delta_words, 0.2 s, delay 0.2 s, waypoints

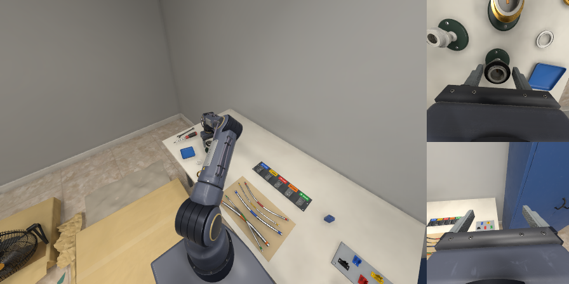R 451 231 -242, 78 37 51, 57 -9 -81, 110. L -27 730 708, 0 100 0, -89 0 -45, 66. Base. Head 55 45. Camera 799, 0 71 71, 100 0 0

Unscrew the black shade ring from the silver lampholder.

R right 0 L up 1 cw 56 E496499
